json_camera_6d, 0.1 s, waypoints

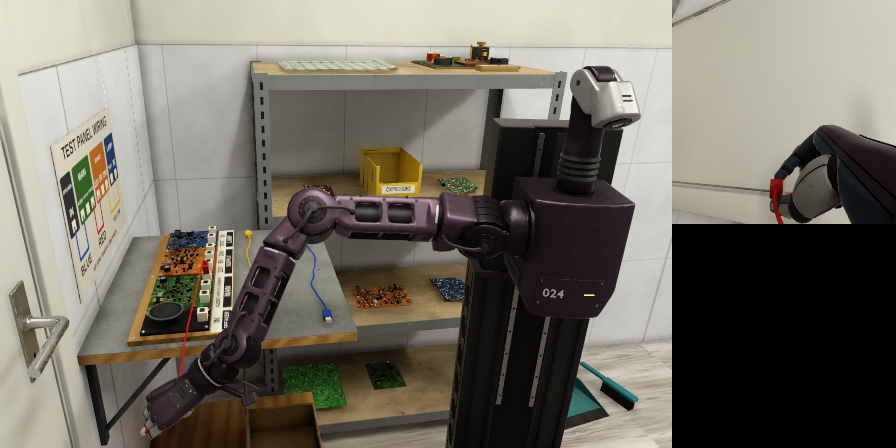R -304 352 875, -54 64 55, -55 22 -80, 6, tips 6 25 105, 14 49 105, 5 38 53, -8 36 47, -18 35 43. Base. Camera 1434, 2 -93 -37
{"arm": {"position": [-0.304, 0.352, 0.875], "rotation": [0.638, 0.734, -0.233, -0.552, 0.224, -0.803], "gripper": 0.006, "thumb": [0.006, 0.025, 0.105], "index": [0.014, 0.049, 0.105], "middle": [0.005, 0.038, 0.053], "ring": [-0.008, 0.036, 0.047], "little": [-0.018, 0.035, 0.043]}, "base": [0.000, 0.000, 0.000]}

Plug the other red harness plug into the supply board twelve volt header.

{"arm": {"position": [-0.303, 0.298, 0.875], "rotation": [0.550, 0.743, -0.383, -0.635, 0.073, -0.769], "gripper": 0.000, "thumb": [0.014, 0.041, 0.100], "index": [0.015, 0.040, 0.102], "middle": [0.005, 0.038, 0.054], "ring": [-0.008, 0.036, 0.048], "little": [-0.018, 0.035, 0.043]}, "base": [0.000, 0.000, 0.000]}
